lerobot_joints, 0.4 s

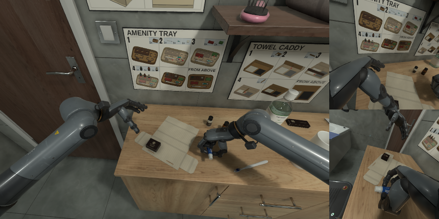R joints 23 65 -36 121 91 -63 -17, 435 -143 846, -29 7 -96, 38 92 -5, 6, tips 17 29 107, 25 59 108, 6 44 70, -13 40 62. L joints -1 53 -10 136 56 -54 59, 498 143 960, 0 -71 -71, -100 0 1, 96, tips 17 13 122, 29 -106 123, 6 -107 125, -18 -107 121. Torso joints 630. Base. Camera 131 8 1387, 70 7 -71, 10 -100 0
{"right_j1.pos": 23.4, "right_j2.pos": 65.0, "right_j3.pos": -36.4, "right_j4.pos": 121.5, "right_j5.pos": 91.2, "right_j6.pos": -63.1, "right_j7.pos": -17.2, "right_grip.pos": 6, "right_thumb_x.pos": 17.2, "right_thumb_y.pos": 29.5, "right_thumb_z.pos": 107.1, "right_index_x.pos": 25.1, "right_index_y.pos": 59.3, "right_index_z.pos": 108.5, "right_middle_x.pos": 5.6, "right_middle_y.pos": 44.1, "right_middle_z.pos": 70.4, "right_ring_x.pos": -13.2, "right_ring_y.pos": 40.4, "right_ring_z.pos": 62.5, "left_j1.pos": -1.0, "left_j2.pos": 53.0, "left_j3.pos": -10.3, "left_j4.pos": 135.8, "left_j5.pos": 56.0, "left_j6.pos": -53.5, "left_j7.pos": 58.9, "left_grip.pos": 100, "left_thumb_x.pos": 16.9, "left_thumb_y.pos": 12.7, "left_thumb_z.pos": 121.9, "left_index_x.pos": 29.1, "left_index_y.pos": -106.0, "left_index_z.pos": 123.5, "left_middle_x.pos": 5.6, "left_middle_y.pos": -106.9, "left_middle_z.pos": 124.6, "left_ring_x.pos": -18.0, "left_ring_y.pos": -107.0, "left_ring_z.pos": 121.0, "t1.pos": 630.1, "forward.pos": 0.0, "left.pos": 0.0, "turn_left.pos": 0.0}

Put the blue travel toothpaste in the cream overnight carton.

{"right_j1.pos": 19.5, "right_j2.pos": 65.9, "right_j3.pos": -37.8, "right_j4.pos": 129.8, "right_j5.pos": 73.3, "right_j6.pos": -55.0, "right_j7.pos": 9.4, "right_grip.pos": 0, "right_thumb_x.pos": 18.1, "right_thumb_y.pos": 33.5, "right_thumb_z.pos": 106.1, "right_index_x.pos": 25.1, "right_index_y.pos": 53.2, "right_index_z.pos": 106.5, "right_middle_x.pos": 5.6, "right_middle_y.pos": 44.1, "right_middle_z.pos": 66.4, "right_ring_x.pos": -13.2, "right_ring_y.pos": 40.4, "right_ring_z.pos": 58.4, "left_j1.pos": -1.0, "left_j2.pos": 53.0, "left_j3.pos": -10.3, "left_j4.pos": 135.8, "left_j5.pos": 56.0, "left_j6.pos": -53.5, "left_j7.pos": 58.9, "left_grip.pos": 100, "left_thumb_x.pos": 16.8, "left_thumb_y.pos": 12.6, "left_thumb_z.pos": 122.0, "left_index_x.pos": 29.1, "left_index_y.pos": -105.9, "left_index_z.pos": 123.5, "left_middle_x.pos": 5.6, "left_middle_y.pos": -106.9, "left_middle_z.pos": 124.6, "left_ring_x.pos": -18.0, "left_ring_y.pos": -107.0, "left_ring_z.pos": 121.0, "t1.pos": 630.1, "forward.pos": 0.0, "left.pos": 0.0, "turn_left.pos": 0.0}
